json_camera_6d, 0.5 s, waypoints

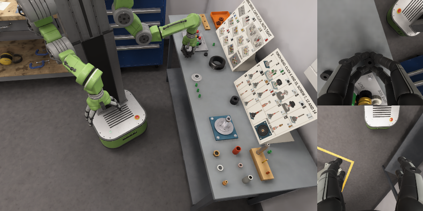R -249 36 912, -2 55 84, 83 -45 32, 126, tips 18 -74 147, 18 74 147, -18 74 147, -18 -74 147. L 198 -353 1369, -2 55 83, -95 -27 15, 0, tips 19 6 147, 18 -8 147, -18 -7 148, -18 7 147. Base. Camera 1761, 2 -55 -83
{"right": {"position": [-0.249, 0.036, 0.912], "rotation": [-0.556, -0.703, 0.443, 0.831, -0.455, 0.321], "gripper": 0.126, "thumb": [0.018, -0.074, 0.147], "index": [0.018, 0.074, 0.147], "middle": [-0.018, 0.074, 0.147], "ring": [-0.018, -0.074, 0.147]}, "left": {"position": [0.198, -0.353, 1.369], "rotation": [-0.313, 0.788, -0.531, -0.950, -0.274, 0.153], "gripper": 0.000, "thumb": [0.019, 0.006, 0.147], "index": [0.018, -0.008, 0.147], "middle": [-0.018, -0.007, 0.148], "ring": [-0.018, 0.007, 0.147]}, "base": [0.000, 0.000, 0.000]}

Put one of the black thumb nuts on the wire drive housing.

{"right": {"position": [-0.249, 0.036, 0.912], "rotation": [-0.556, -0.703, 0.443, 0.831, -0.455, 0.321], "gripper": 0.126, "thumb": [0.018, -0.074, 0.147], "index": [0.018, 0.074, 0.147], "middle": [-0.018, 0.074, 0.147], "ring": [-0.018, -0.074, 0.147]}, "left": {"position": [0.198, -0.358, 1.363], "rotation": [-0.312, 0.788, -0.531, -0.950, -0.274, 0.153], "gripper": 0.000, "thumb": [0.019, -0.005, 0.142], "index": [0.018, 0.006, 0.140], "middle": [-0.018, 0.009, 0.139], "ring": [-0.018, -0.010, 0.140]}, "base": [0.000, 0.000, 0.000]}
